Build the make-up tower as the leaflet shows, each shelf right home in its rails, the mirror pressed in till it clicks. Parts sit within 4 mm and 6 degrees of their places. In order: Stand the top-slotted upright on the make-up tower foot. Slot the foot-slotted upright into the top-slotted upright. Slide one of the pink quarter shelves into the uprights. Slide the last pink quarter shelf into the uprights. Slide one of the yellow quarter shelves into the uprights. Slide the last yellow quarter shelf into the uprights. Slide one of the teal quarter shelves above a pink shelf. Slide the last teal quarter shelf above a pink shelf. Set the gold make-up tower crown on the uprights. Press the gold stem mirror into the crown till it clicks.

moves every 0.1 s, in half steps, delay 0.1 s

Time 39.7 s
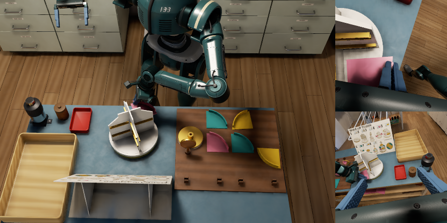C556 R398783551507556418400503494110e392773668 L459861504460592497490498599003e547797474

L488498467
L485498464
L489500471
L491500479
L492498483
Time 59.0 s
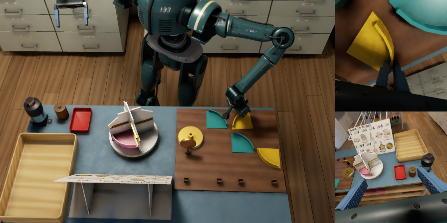C556 R398783551507556418400503494110e392774668 L585879501528594520442500582004e614776522

hold
hold
hold
hold
L497482497
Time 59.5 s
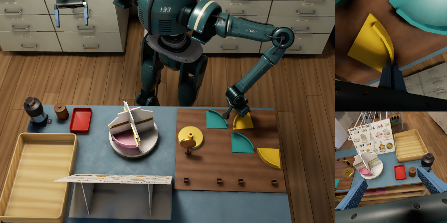C556 R398783551507556418400503494110e392774668 L585879501528594520442500582003e614776522

L490466493499502499500e507500519
L471456481500510500500
L455452468501522499500
L453456465501530499500
L460464469500536500500
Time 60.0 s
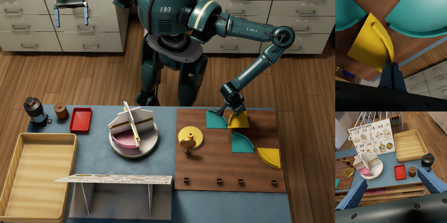C556 R398783551507556418400503494110e392773668 L578868496531594517452500588003e614776523

L467470474500538500500
L469474477500536500500
L468476475500536500500
L469476474500536500500
L469476474500538500500
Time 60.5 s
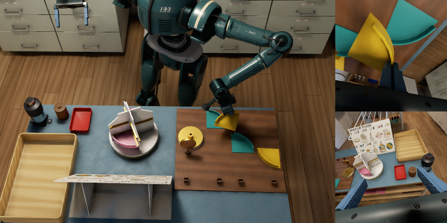C556 R398783551507556418400503494110e392773668 L568860489535594505485500599003e611778516

L469476477501536499500
L469476477501536499500
L468476475500538500500
L467478477500536500500
L465478475500536500500
